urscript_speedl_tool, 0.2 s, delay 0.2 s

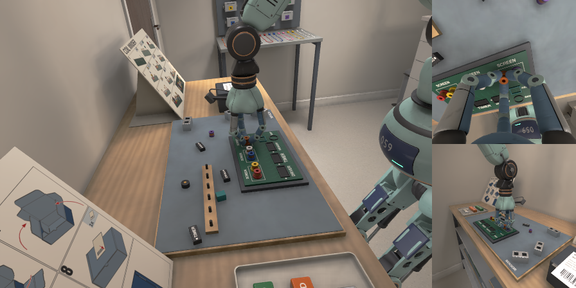R 47 372 623, 0 100 0, 71 0 70, 9, tips 0 -12 145, 10 6 145, -12 7 145. Base. Camera 417, -5 52 85, 100 9 0

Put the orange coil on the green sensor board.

speedl(in_tool([0.000, 0.000, 0.000, 0.00, 0.00, 0.00]), a=5)
rq_move(223)
set_thumb([0.000, -0.021, 0.002])
set_index([0.017, 0.010, 0.001])
set_middle([-0.017, 0.011, 0.000])
set_base([0.000, 0.000, 0.00])
